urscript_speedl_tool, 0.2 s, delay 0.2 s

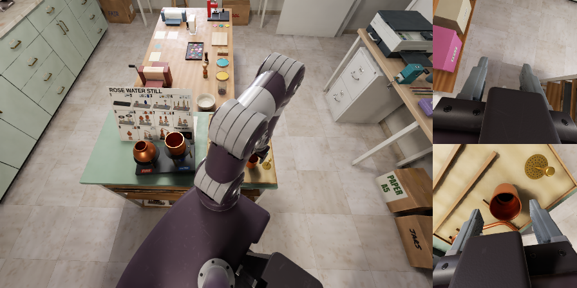R 179 766 381, 6 99 8, 80 0 -60, 74. L -563 634 -156, -70 71 0, -1 -1 100, 52. Base. Head -55 60. Camera 878, 0 86 50, 100 0 0

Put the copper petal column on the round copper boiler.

speedl(in_tool([-0.011, -0.001, 0.060, -0.01, 0.04, 0.00]), a=5) # right
rq_move(54) # right
speedl(in_tool([0.000, 0.001, -0.001, 0.00, 0.00, 0.00]), a=5) # left
rq_move(115) # left
set_base([0.000, 0.000, 0.00])
set_head([0.00, 0.00])
